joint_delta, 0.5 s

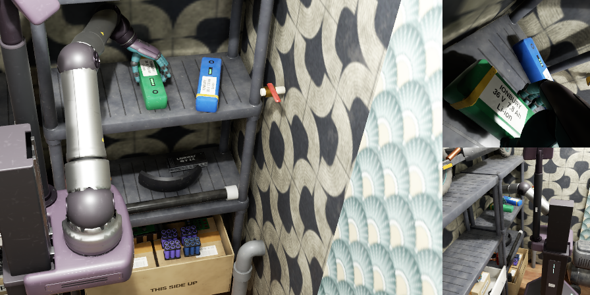R joints -87 52 -19 52 -25 80 74, 299 566 478, 0 -26 -97, 100 0 0, 60, tips 15 13 125, 22 88 126, 5 88 126, -12 89 122, -28 103 103. Torso joints 630. Camera 19 -1063 1706, 23 70 -67, 96 -25 7

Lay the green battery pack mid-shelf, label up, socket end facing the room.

R500503500495501505503485t500538489i498478498m500487498r500495500
